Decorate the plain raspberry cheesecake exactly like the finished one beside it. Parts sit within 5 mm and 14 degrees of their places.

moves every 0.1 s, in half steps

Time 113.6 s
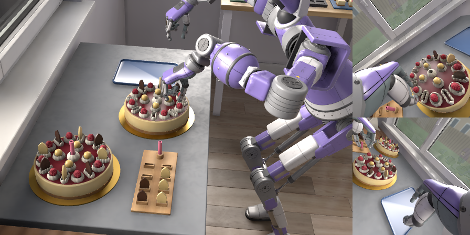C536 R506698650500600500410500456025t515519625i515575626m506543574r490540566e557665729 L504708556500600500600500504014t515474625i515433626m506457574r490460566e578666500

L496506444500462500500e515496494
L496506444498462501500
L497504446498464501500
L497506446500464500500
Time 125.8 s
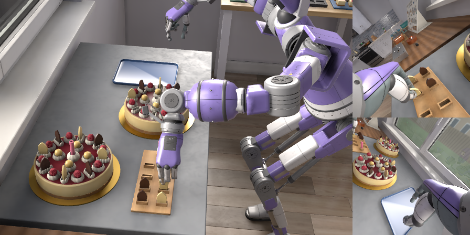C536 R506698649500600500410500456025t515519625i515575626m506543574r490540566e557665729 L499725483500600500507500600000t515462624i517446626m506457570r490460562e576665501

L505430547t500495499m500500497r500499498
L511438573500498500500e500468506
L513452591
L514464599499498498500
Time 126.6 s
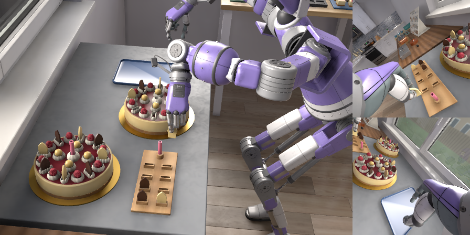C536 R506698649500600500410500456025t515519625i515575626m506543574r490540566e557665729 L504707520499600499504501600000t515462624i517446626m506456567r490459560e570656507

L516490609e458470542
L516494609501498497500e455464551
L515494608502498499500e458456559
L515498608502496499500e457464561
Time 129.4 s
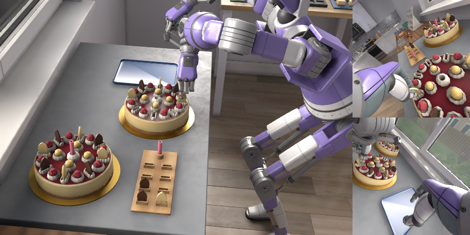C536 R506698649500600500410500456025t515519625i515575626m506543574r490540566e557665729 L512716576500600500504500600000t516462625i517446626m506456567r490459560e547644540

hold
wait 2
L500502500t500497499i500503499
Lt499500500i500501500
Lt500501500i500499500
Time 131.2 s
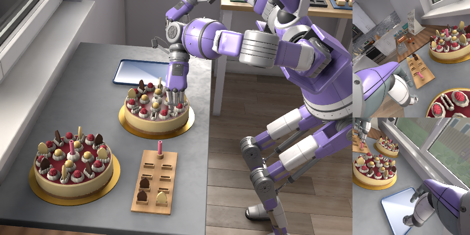C536 R506698649500600500410500456025t515519625i515575626m506543574r490540566e557665729 L502706542500600500505499600014t516473625i515433626m506456574r490460566e560643522

L471512402498502501500e524524461
L472512404e519536461
L472516404e518532468
L471518402
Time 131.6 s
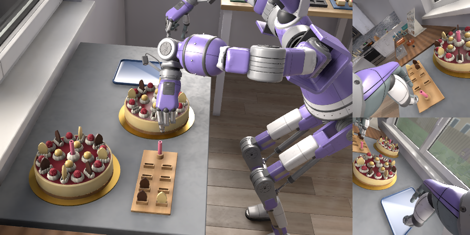C536 R506699649500600500410500456025t515519625i515575626m506543574r490540566e557665729 L496710520501600500506500600014t515473625i515433626m506456574r490460566e564649514

L472520404500502500500e510536477
L471522402
L472524404
L470528404
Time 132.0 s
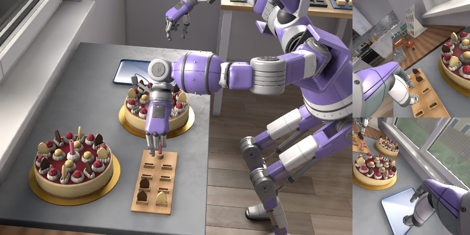C536 R506698649500600500410500456025t515519625i515575626m506543574r490540566e557665729 L490714498501600500506499600014t515473625i515433626m506456574r490460566e566656510

L473530412499502503500
L477534428
L484534446
L490522474
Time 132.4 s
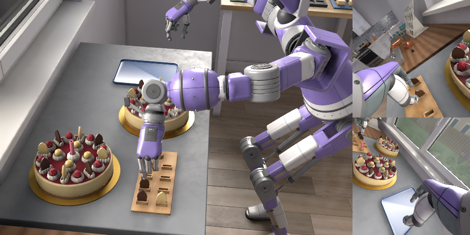C536 R506698649500600500410500456025t515519625i515575626m506543574r490540566e557665729 L486722483501600500507500600014t515473625i515433626m506456574r490460566e563662511

L496508495
hold
hold
L498514501t500496500i500504500e497500503
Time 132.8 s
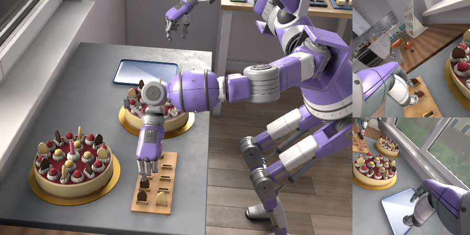C536 R506698649500600500410500456025t515519625i515575626m506543574r490540566e557665729 L486722483500600500507500600013t516473625i515433626m506456574r490460566e563663511

L496528500t499494500i500506500e495508504
L496530501i500507500e494512502
L500528500t500495500i501507500e496510501
L500518500t500495500i501507500
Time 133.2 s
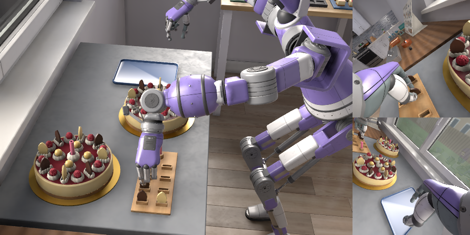C536 R506698649500600500410500456025t515519625i515575626m506543574r490540566e557665729 L485728483500600500507500600003t515466625i516441626m506456574r490460566e562665511

L500510500t500495500i501507500
Lt500495499i501507499
Lt500495500
Lt500497499i500505499
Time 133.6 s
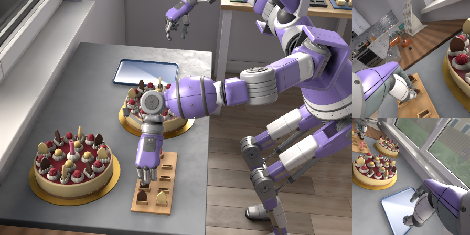C536 R506698649500600500410500456025t515519625i515575626m506543574r490540566e557665729 L485729483500600500507500600000t515463625i516446626m506456574r490460566e561665512

Lt501494498i501507498m500501498r500500498
Lm500500497r500500497
L500498500t500493498i501508498m500500497r500500497
L500480500m500500497r500500497
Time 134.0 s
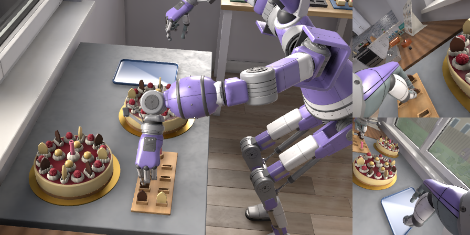C536 R506698649500600500410500456025t515519625i515575626m506543574r490540566e557665729 L485729483500600500507500600000t515463625i516447626m506456571r490460562e561665512

L499462503500502500500
L499452513500516500500t501493498m500500497r500499498
L497452527500528500500
L495462536500534500500
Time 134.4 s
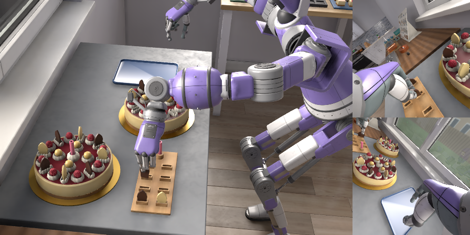C536 R506698649500600500410500456025t515519625i515575626m506543574r490540566e557665729 L485719487500600500522500598000t515463625i516448626m506456568r490459560e565661509

L493474543500538500500
L494482545502538499500e519486488
L492482546502538499500e516486492
L492486548500538500500e516490492
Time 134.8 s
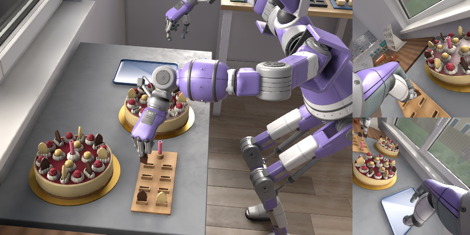C536 R506698650500600500410500456025t515519625i515575626m506543574r490540566e557665729 L483714497500600500549500587000t515464625i516448626m506456568r490459560e569658507

L492488548500538500500
L494488547502538499500
L492488548502538499500
L492492548500538500500
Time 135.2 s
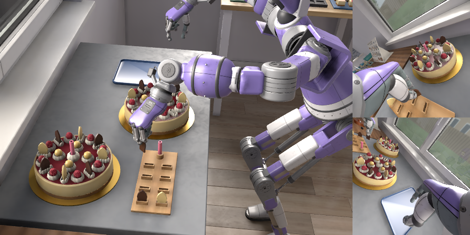C536 R506698649500600500410500456025t515519625i515575626m506543574r490540566e557665729 L482712508501600499572500570000t515464625i516448626m506456568r490459560e572657505

L492492548501538502500
L492492548502538499500
L492492548502538499500e502496499
L494494547500538500500e503492501
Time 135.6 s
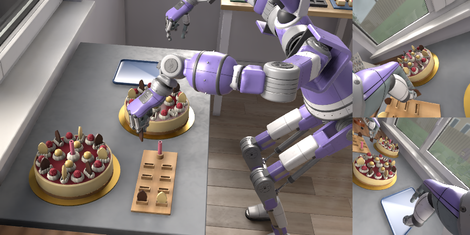C536 R506698649500600500410500456025t515519625i515575626m506543574r490540566e557664729 L480710519500600500589500546000t515464625i516448626m506456568r490459560e573657505

L494496547500538500500
L492494548502536499500t502492498i501505499
L492494548503538501500
L492496548501538502500
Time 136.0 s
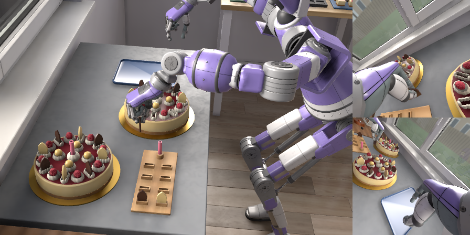C536 R506698650500600500410500456025t515519625i515575626m506543574r490540566e557665729 L478709529500600500598500518000t515462625i517447626m506456568r490459560e573657505

L492496548500538500500
L492496548502538499500
L492496548502538499500
L494498547500538500500e483500511
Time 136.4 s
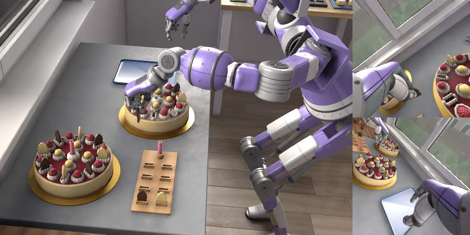C536 R506698649500600500410500456025t515519625i515575626m506543574r490540566e557665729 L477708540500600500599500489000t515462625i517446626m506456568r490459560e570658506

L494498547500536500500e483496513
L492498548500536500500
L492500548500538500500
L493500550502540499500
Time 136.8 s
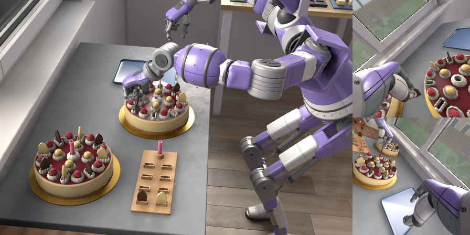C536 R506698650500600500410500456025t515519625i515575626m506543574r490540566e557665729 L475708551500600499592499461000t515462625i517446626m506456568r490459560e565658510

L492502546502538499500
L492504548500538500500
L494504547500536500500
L496508540501532502500
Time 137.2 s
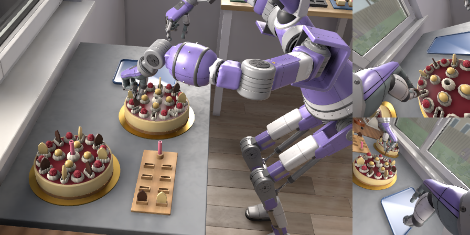C536 R506698650500600500410500456025t515519625i515575626m506543574r490540566e557665729 L474708561500600500578500437000t515462625i517446626m506456568r490459560e559662514

L496510529501526502500
L497508516500514500500
hold
hold
L500500500
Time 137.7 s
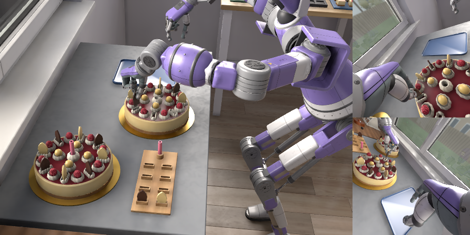C536 R506698649500600500410500456025t515519625i515575626m506543574r490540566e557665729 L473710564500600500572500430000t515462625i517446626m506456568r490459560e557664516

hold
L499504498
L501508497
L501510497
L499510498e499496498
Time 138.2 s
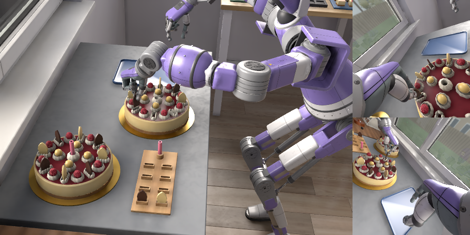C536 R506698649500600500410500456025t515519625i515575626m506543574r490540566e557665729 L473711564500600500572500430000t515462625i517446626m506456568r490459560e557664516

L500508500
L500508500
L500510500
L499510498
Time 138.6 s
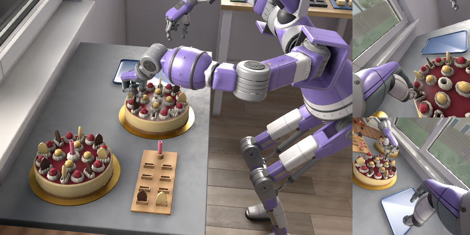C536 R506698650500600500410500456025t515519625i515575626m506543574r490540566e557665729 L473713564500600500572500430000t515462625i517446626m506456568r490459560e557664516

L500510500
L500510500
L502510499
L502508499
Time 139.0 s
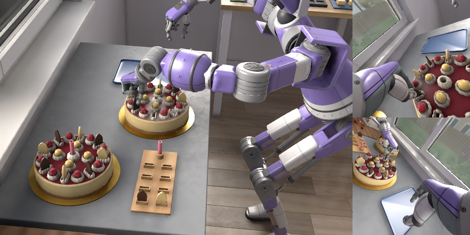C536 R506698650500600500410500456025t515519625i515575626m506543574r490540566e557665729 L473716563500600500572500430000t515462625i517446626m506456568r490459560e557665516

hold
L500502500
hold
hold
Lt501495498i500505498
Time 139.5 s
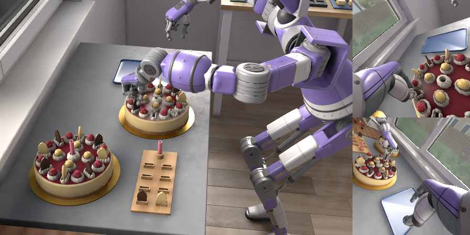C536 R506698649500600500410500456025t515519625i515575626m506543574r490540566e557665729 L474716563500600500572500430000t515462625i517446626m506456568r490459560e557666516

L500502500t500498500i500502500
Lt500501500i500499500
Lt500501500i500499500
Lt500502500i500498500
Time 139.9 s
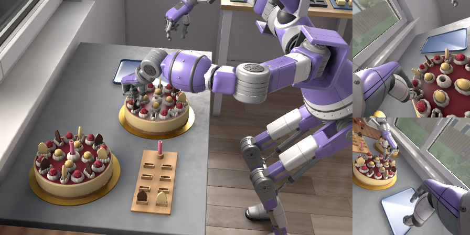C536 R506698649500600500410500456025t515519625i515575626m506543574r490540566e557665729 L474717563500600500572500430000t515464625i516445626m506456568r490459560e557666516

L500496500t500503500i500498500
L499472498t500505500i499494500m500500501r500500501
L499450492500494500500t500510500i499489500m500501503r500501503
L503456475500480500500i499490499m500500505r500501504
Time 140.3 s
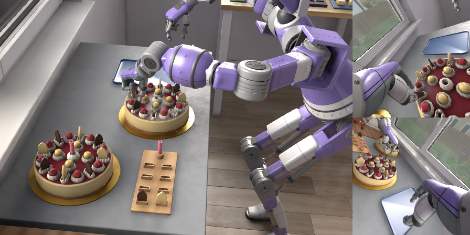C536 R506698650500600500410500456025t515519625i515575626m506543574r490540566e557665729 L473709562500600500575500433009t515471625i515437626m507457570r490459562e557664516

L507474457500468500500t500504499m500501503r500501504
L506488448500464500500m500500502e528476479
L505494447500464500500i499500500m500500502r500500502e530482478
L507494446500464500500e528490479
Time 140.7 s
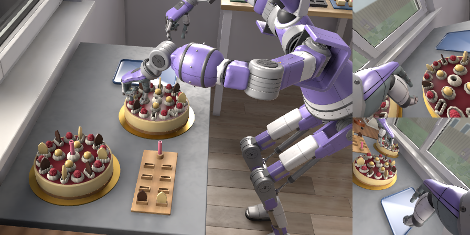C536 R506698649500600500410500456025t515519625i515575626m506543574r490540566e557664729 L475707551500600500590500456013t515473624i515433625m507457573r490460566e564659511

L507498446500462500500i500501500e527490481
L507500446500462500500
L505498447500464500500
L507502446499462498500
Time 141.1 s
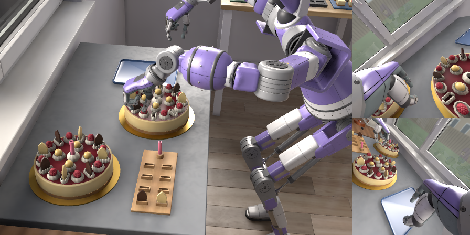C536 R506698650500600500410500456025t515519625i515575626m506543574r490540566e557665729 L476707539500600500599500483013t515473624i515433625m507457574r490460566e569658507

L505500445499462498500
L505502447500462500500
L507504446498464501500e514494492
L507502446498464501500e513490495
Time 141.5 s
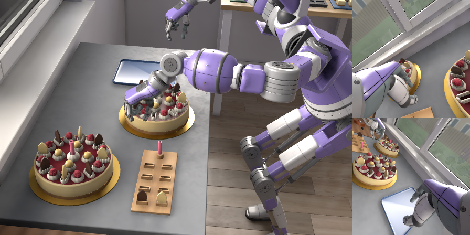C536 R506699649500600500410500456025t515519625i515575626m506543574r490540566e557665729 L478707526500600500599500512013t515473624i515433625m507457574r490460566e573657505

L505502447500462500500
L506504448500464500500
L507506446499462498500
L507506446497462499500
